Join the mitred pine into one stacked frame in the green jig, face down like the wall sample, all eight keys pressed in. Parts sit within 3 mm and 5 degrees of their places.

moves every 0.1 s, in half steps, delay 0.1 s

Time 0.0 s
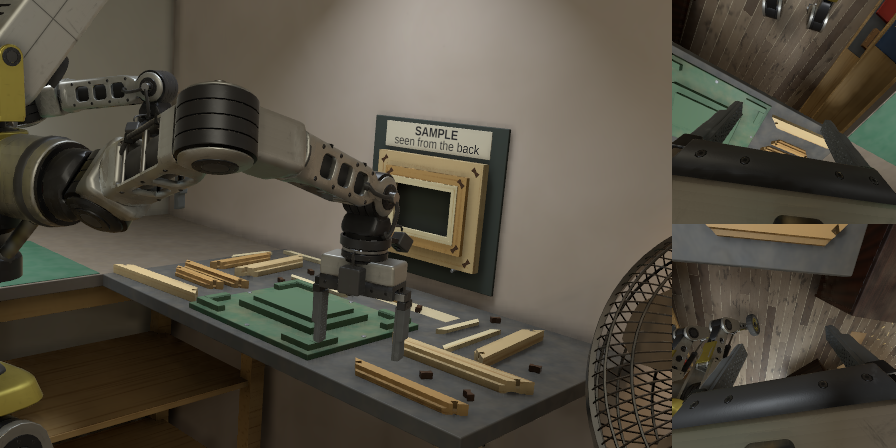C511 R512593505500600500588500453110e469515452 L416565611500600500412500547110e347523627

hold
B500500496
B501500486
B502500473
R501500497 L502500499 B502500460
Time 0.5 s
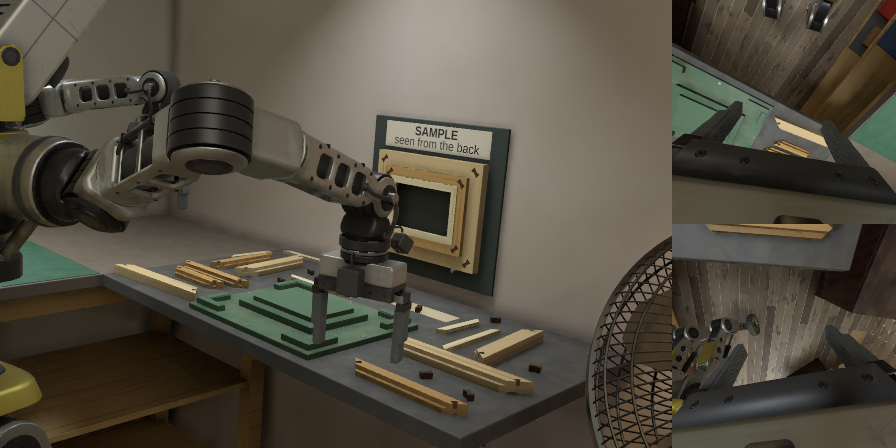C511 R512593501500600500587500451110e468516451 L419565610500600500413500549110e349523627

B503500448
R499500496 L501500497 B504500439
B504500432
B504499428
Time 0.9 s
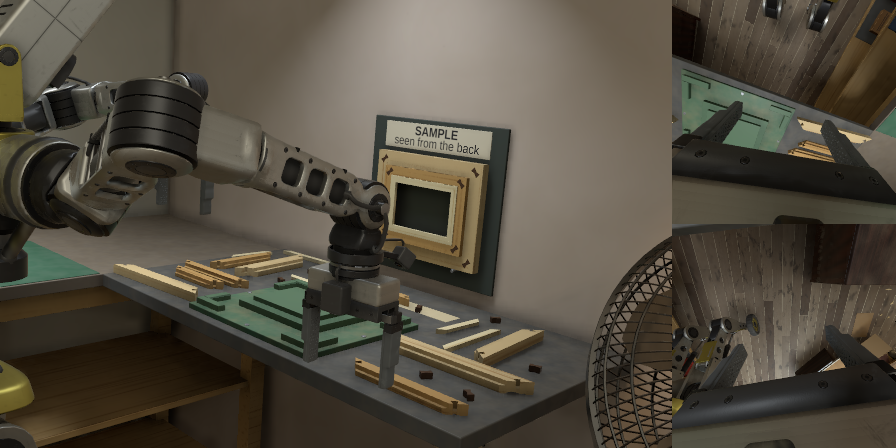C511 R507593479500600500578500437110e456515438 L434565601500600500422500563110e366523630

B504499426
B504500427
B504500431
B504500437
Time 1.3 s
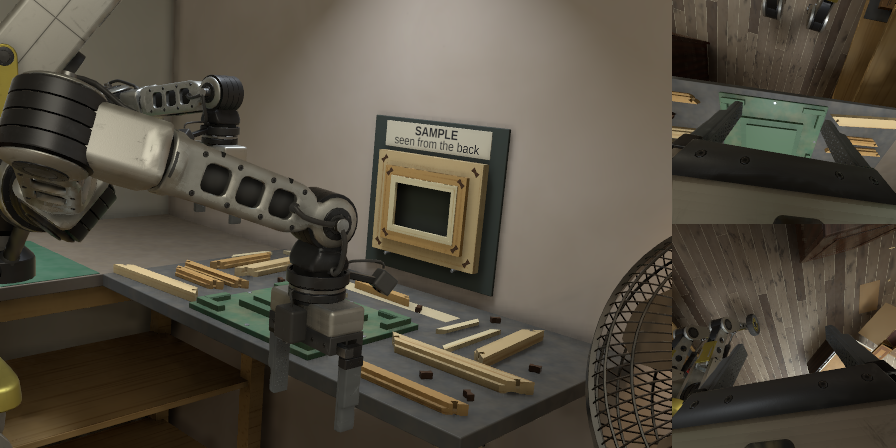C511 R496593451500600500562500422110e437515422 L451565587500600500438500579110e392523630

B503500446
B502500457
R501500502 B502500469
B501500482
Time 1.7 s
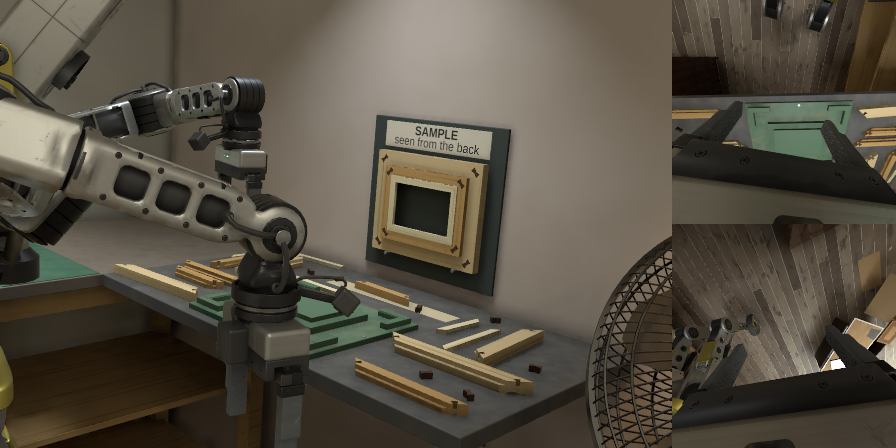C511 R484593434500600500549500413110e420515414 L461565575500600500451500587110e410523626

L501500502 B503500494
R501500502 L499500503 B514500500
B529500501
B542500500
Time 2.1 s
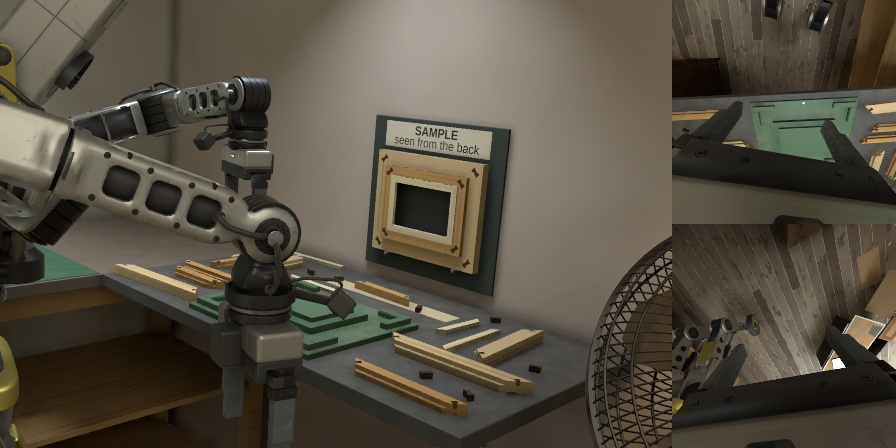C511 R485592433500600500547500412110e419515413 L465565575500600500453500588110e416523626

B548500499
B546500499
B535500500
B519500500
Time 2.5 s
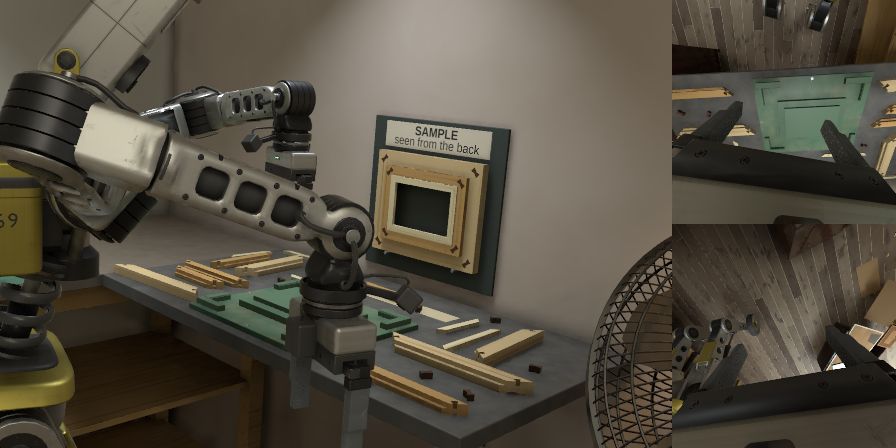C511 R504593443500600500547500412110e436515422 L483565584500600500453500588110e433523635

B509500505
B515500519
R501498502 B530501538
L507504508 B545502552
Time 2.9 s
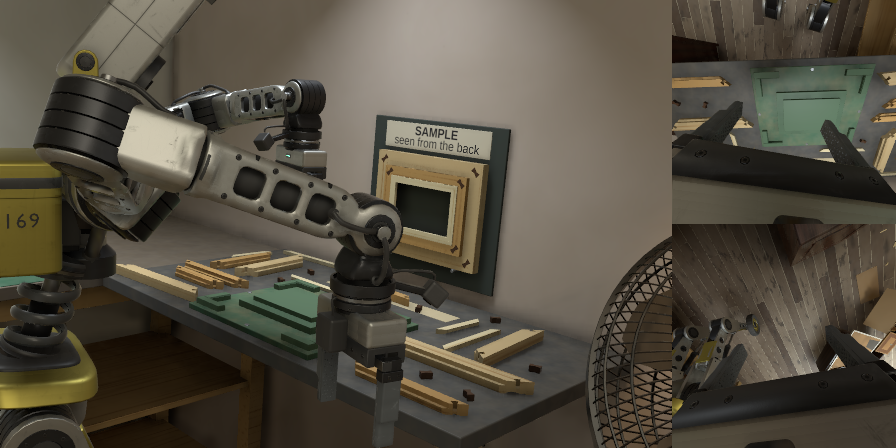C511 R512592450500600500551500414110e445515427 L486564590500600500449500586110e437523640

R506502506 B553503560
L499500503 B554503560
B548502554
B536501541
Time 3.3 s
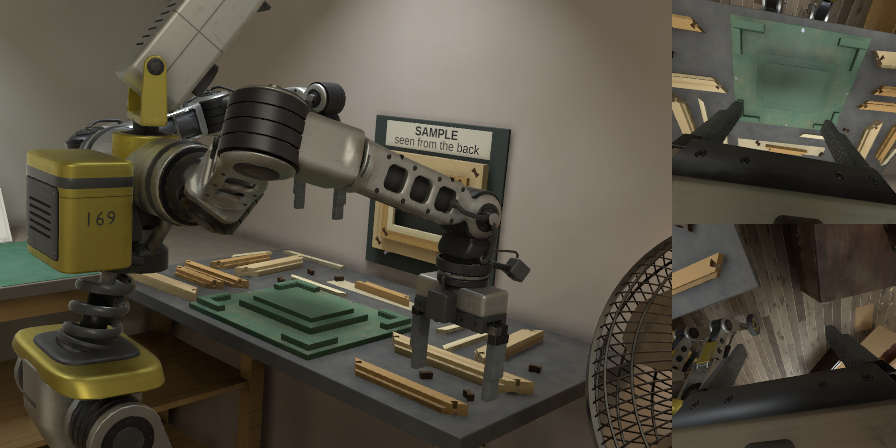C511 R546593485500600500565500424110e481516449 L495565619500600500435500576110e436523657

B520501524
R496498495
R496498493 L498496494
L501498496
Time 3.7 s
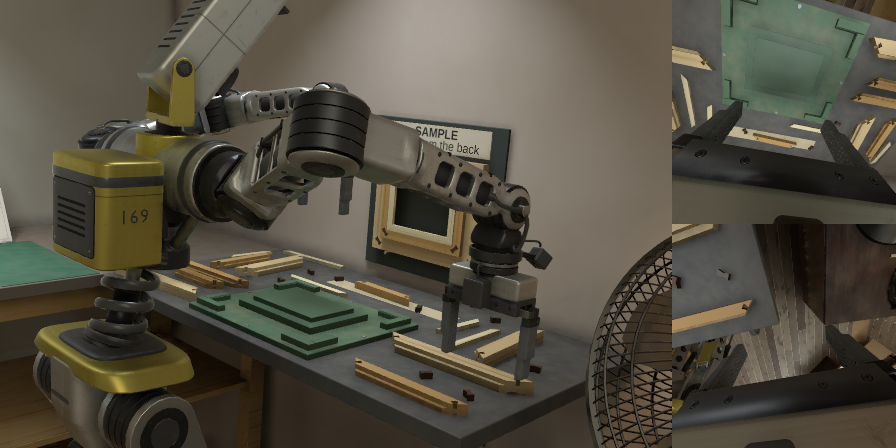C511 R555593498500600500570500428110e498516462 L496565629500600500430500572110e435523666

hold
hold
hold
hold
R500502519500512500460 L483506505500490500460
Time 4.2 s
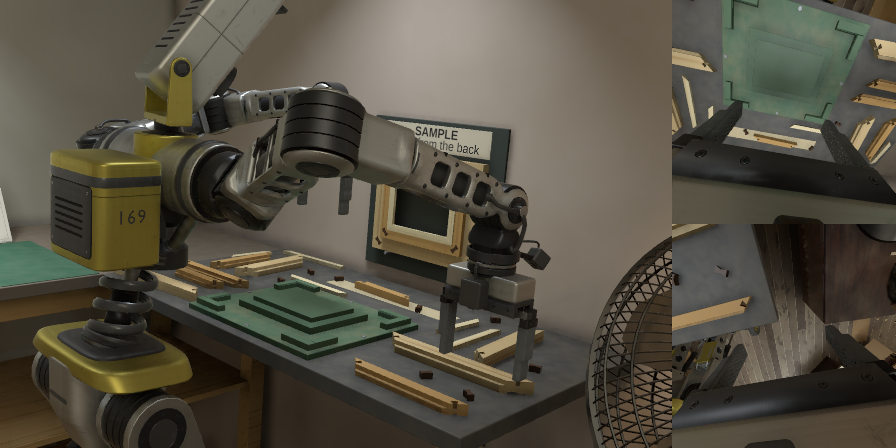C511 R554593498500600500570500428110e497515461 L496565628500600500430500572110e435523665

R501502542500528500460 L461514514500478500460
R501502569500544500460 L433522527500466500460
R501506590500558500477 L414530533500456500484
R501510604500568500500 L400536536500446500500
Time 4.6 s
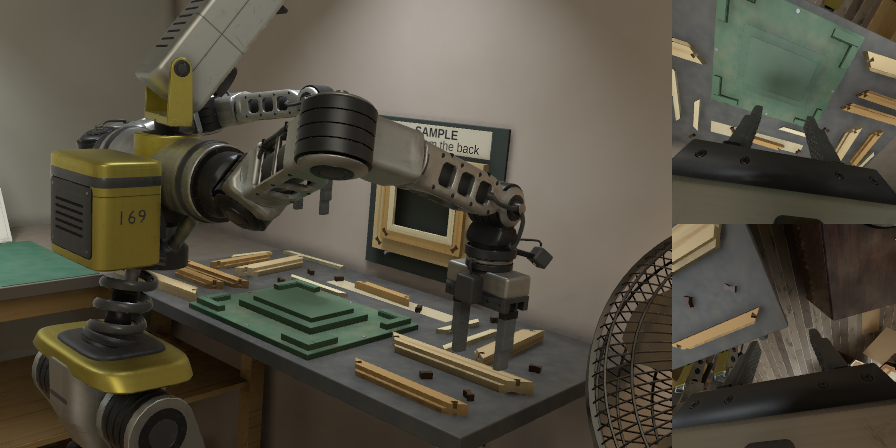C511 R555593506500600500554500416068e502517463 L488568631500600500420500561058e428524670

R502512613500576500500 L391538539498442501500
R502516615500578500500 L389540541498440501500
R503520616502578499500 L389544541501440502500e375522516
R503524616502578499500 L387548540501440502500e369526503
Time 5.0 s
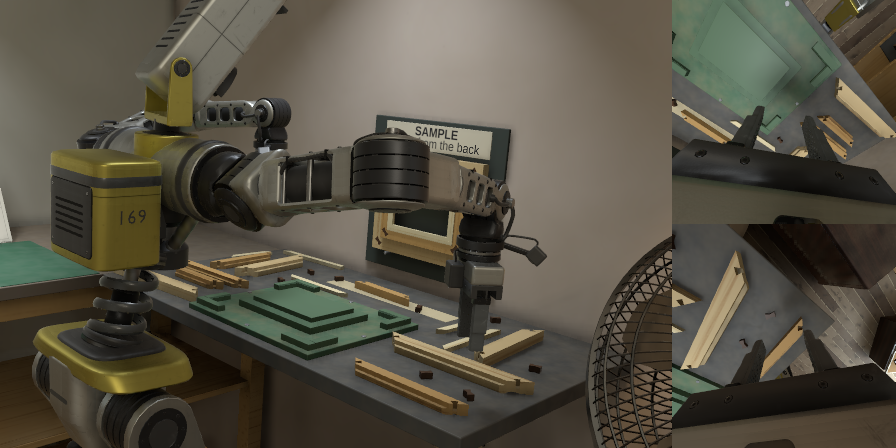C511 R556596530500600499504499400054e519529470 L465576640501600500403501522054e404529678

R502526613500578500500 L389548539500440500500e360530489
R500526607500572500500e551614595 L387550542498442501500
R500524594501562497500e535580590 L389552541499442503500
R501518569501544497500e521548567 L387554542501440502500
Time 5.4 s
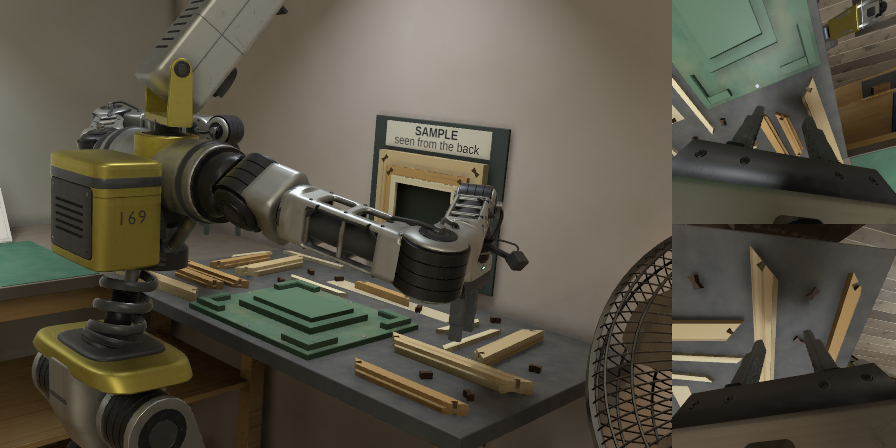C511 R557601554499600500449499414054e534557487 L441587650501600500403501477054e374535677

R499516542500528500500 L389556541501442502500
R500510521500514500500 L398552536500446500500
R500508506 L411546530500454500500
L434534523501466502500
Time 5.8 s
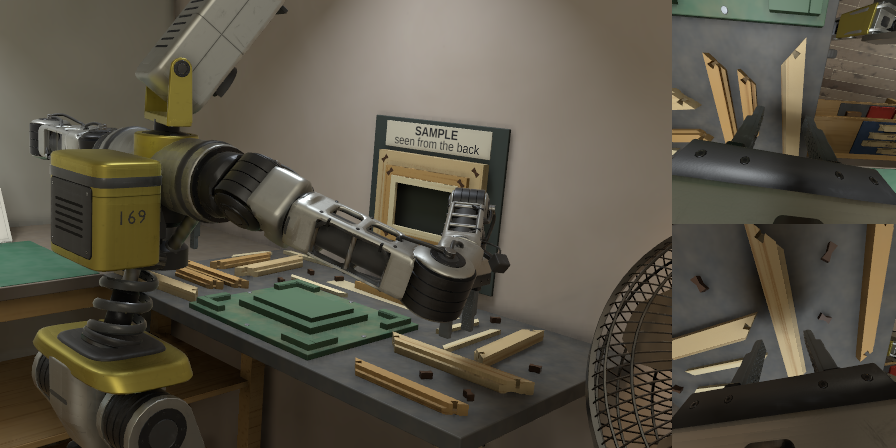C511 R557604565500600499430499428054e537565498 L418599659501600500421500438054e345543661

L459522517501478502500
L482514508501488502500
L494508502
L500504500
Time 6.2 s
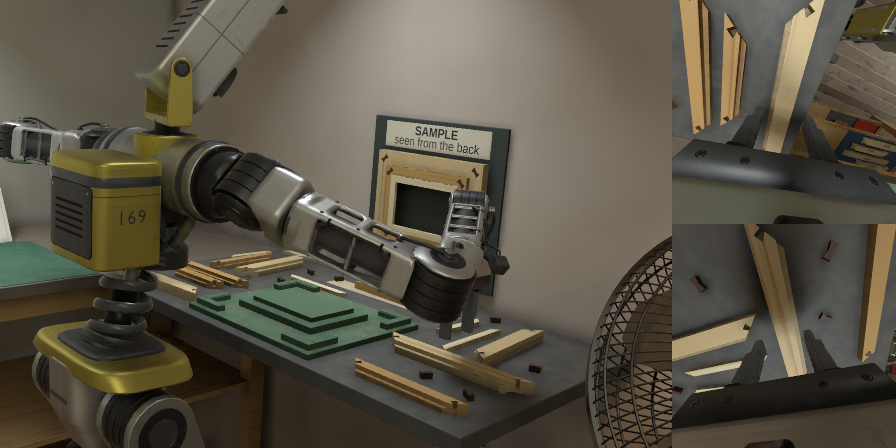C511 R557605565500600500430500428054e537565498 L408604663500600500434500425054e336544652

hold
hold
hold
L502522499500502500500
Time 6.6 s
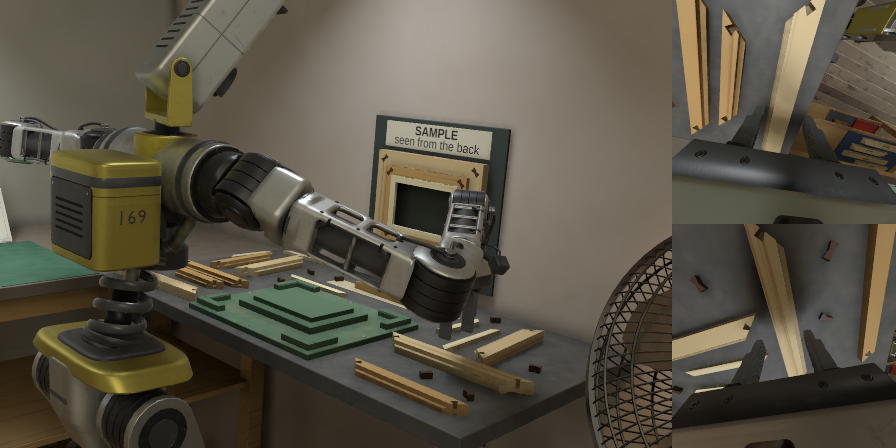C511 R557605565500600500430500428054e537565497 L407605663500600500434500425054e336544652

L504544499
L502546499
L500538500
L500526500
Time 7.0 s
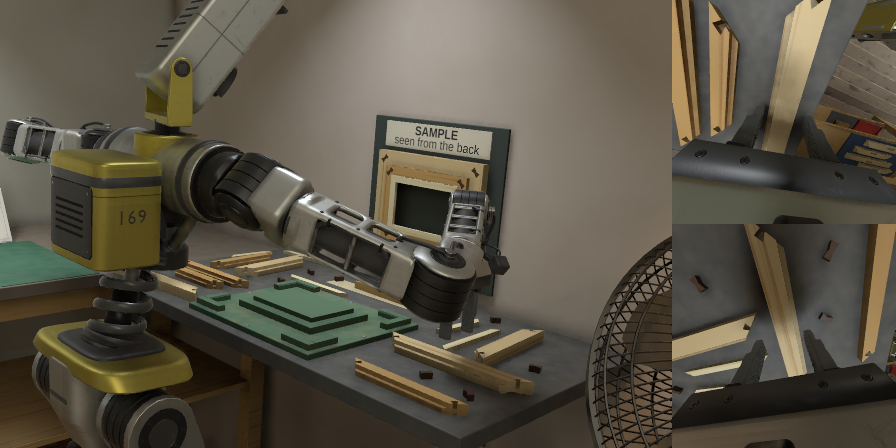C511 R557605565500600500430500428054e537565497 L408613663500600500434500425054e338544654

L500514500499500498460
L500506500499500498460
L500502500500500500461
hold
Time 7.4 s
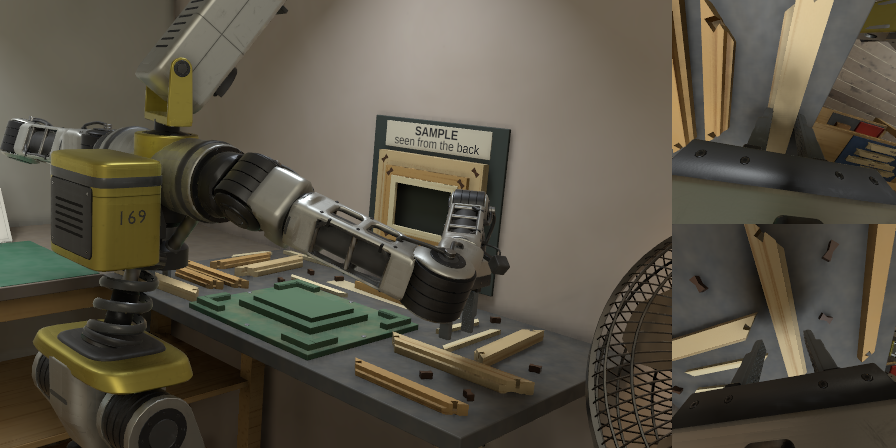C511 R557605565500600500430500428054e537565497 L408616663500600500434500425031e338544654

L500498500
L499478498
L503456497
L520444490
L540442481
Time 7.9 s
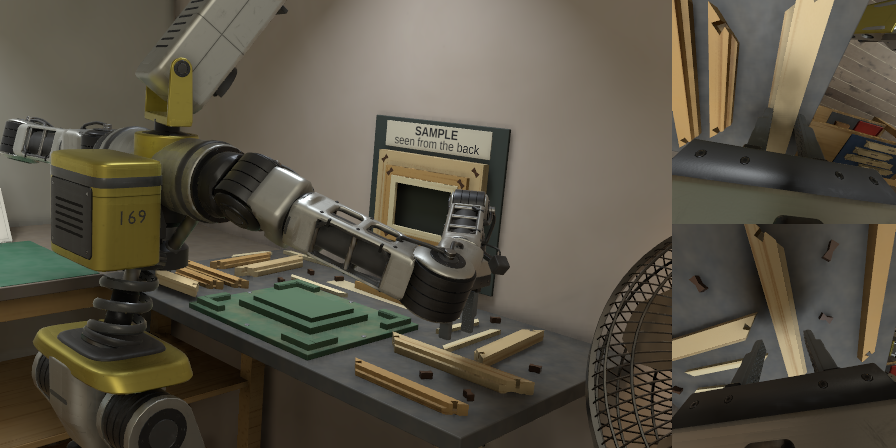C511 R557605565500600500430500428054e537565497 L408611662500600500434500425031e338544654

L567450466500502500500
L590462453500504500500
Re499500498 L603476442500504500500e623482591
L607486433e643476583
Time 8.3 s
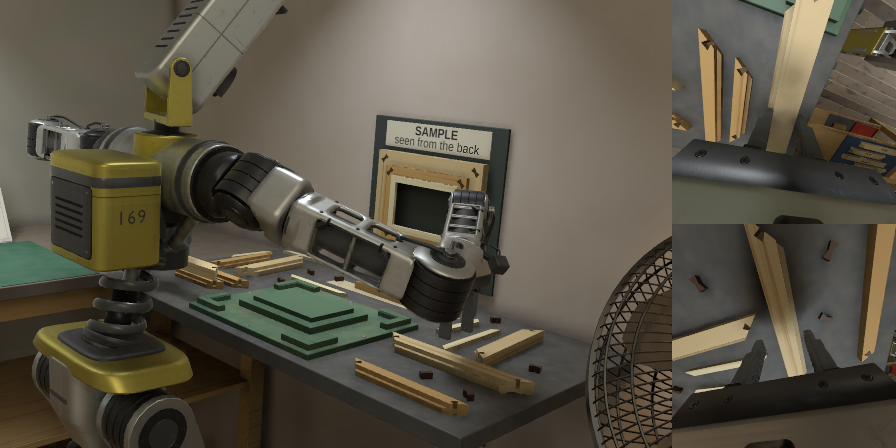C511 R557605565500600500430500428054e537565497 L422600655500600500433500426031e350543666

L605492427500502500500
L601496422499504498500
L595500416
L589504409497502499500
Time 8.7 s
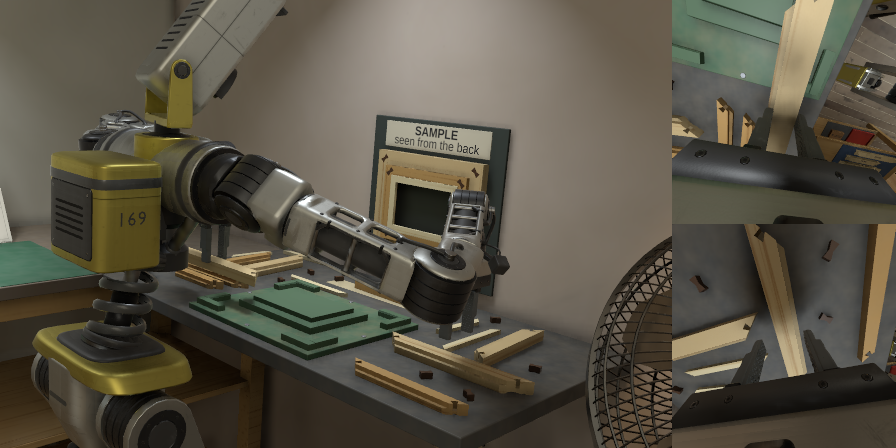C511 R557605565500600500430500428054e537566498 L444598639500600501431500428031e385538679

L585506404499504498500
L580508401499504498500
L569510405e633504456
L560512416497502499500e607502454
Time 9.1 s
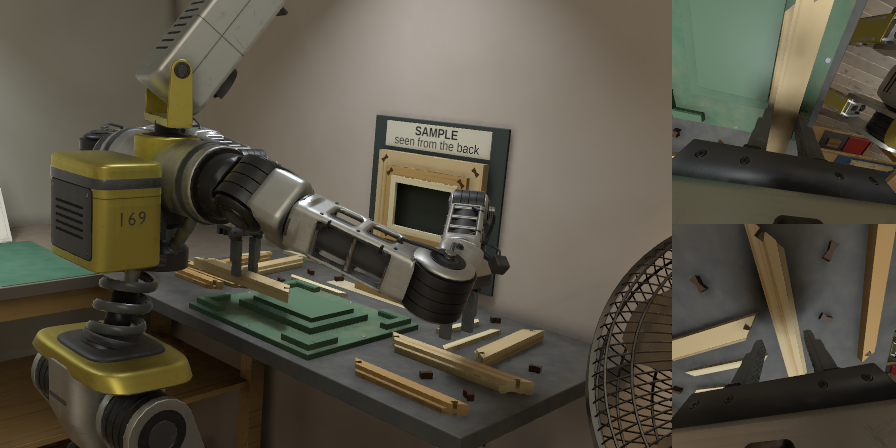C511 R557605565500600500430500428054e537566498 L462599618500600501429500429031e419538676

L543514438
L527516460
L513512481
L505506494
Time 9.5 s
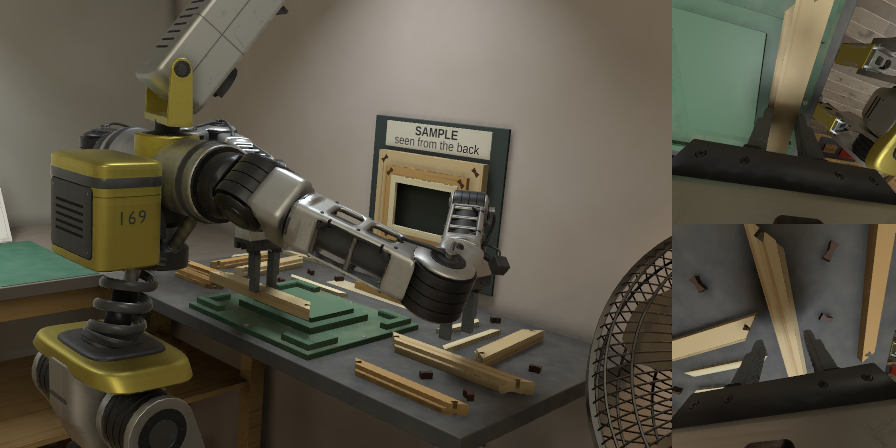C511 R557605565500600500430500428054e537565498 L471602604500600500429500430031e437540667

L500502500
hold
hold
L500500500
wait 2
R497524499 L500522500
